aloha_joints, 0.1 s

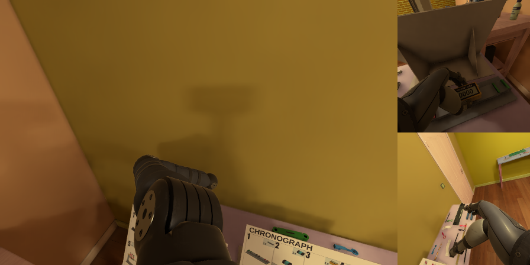R joints 28 54 21 122 73 -87 79, 498 -334 587, 40 76 -50, 86 -51 -8, 96, tips 15 -12 123, 21 106 124, 4 106 125, -13 107 122, -28 104 102. L joints -35 59 3 83 77 -98 -123, 87 530 69, -41 24 -88, 50 87 0, 33, tips 15 -23 124, 24 -71 125, 6 -71 125, -10 -42 56, -22 -42 51. Torso joints 833. Base. Head 77 32. Camera 70 88 807, 19 83 -52, 98 -22 0
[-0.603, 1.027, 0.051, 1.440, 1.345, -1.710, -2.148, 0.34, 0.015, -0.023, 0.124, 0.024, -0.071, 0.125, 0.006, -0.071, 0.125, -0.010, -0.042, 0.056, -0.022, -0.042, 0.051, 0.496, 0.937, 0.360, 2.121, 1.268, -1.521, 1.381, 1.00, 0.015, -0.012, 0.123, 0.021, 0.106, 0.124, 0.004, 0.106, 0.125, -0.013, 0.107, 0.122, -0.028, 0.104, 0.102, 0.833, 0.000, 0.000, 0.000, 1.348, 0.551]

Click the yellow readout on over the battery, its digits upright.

[-0.576, 1.011, 0.026, 1.410, 1.329, -1.695, -2.166, 0.18, 0.019, -0.059, 0.110, 0.022, -0.051, 0.119, 0.005, -0.052, 0.118, -0.011, -0.043, 0.056, -0.022, -0.042, 0.051, 0.495, 0.937, 0.362, 2.121, 1.269, -1.522, 1.381, 1.00, 0.015, -0.012, 0.123, 0.021, 0.106, 0.124, 0.004, 0.106, 0.125, -0.013, 0.107, 0.122, -0.028, 0.104, 0.102, 0.833, 0.000, 0.000, 0.000, 1.347, 0.551]
